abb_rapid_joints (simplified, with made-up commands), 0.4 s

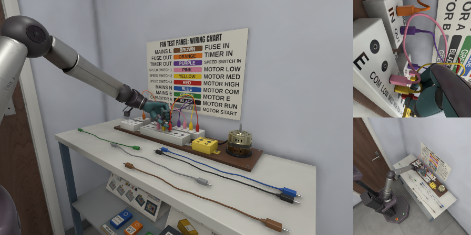R joints -16 37 -8 83 -71 48 45, 674 -67 74, -4 -77 -64, 99 -9 5, 0, tips 14 35 123, 16 56 125, 7 45 63, -10 43 56, -22 42 51. Torso joints 535. Base. Camera 106 -543 302, 77 59 -25, 60 -80 0
MoveAbsJ [-15.8,37.4,-8.2,82.9,-70.9,48.2,44.9], v10, fine, tool0;
g_MoveTo 0.2;
Set_thumb [14.0,35.3,123.5];
Set_index [16.0,56.2,125.2];
Set_middle [6.6,44.7,63.3];
Set_ring [-10.2,42.8,56.1];
Set_little [-21.8,41.5,51.0];
Set_torso [535.2];
Set_base [0.0,0.0,0.0];

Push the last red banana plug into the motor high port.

MoveAbsJ [-16.1,37.9,-8.7,84.3,-71.8,47.5,46.7], v20, fine, tool0;
g_MoveTo 0.0;
Set_thumb [18.9,64.2,110.5];
Set_index [22.0,27.2,110.2];
Set_middle [6.6,44.6,62.5];
Set_ring [-10.3,42.9,55.5];
Set_little [-21.4,41.5,51.0];
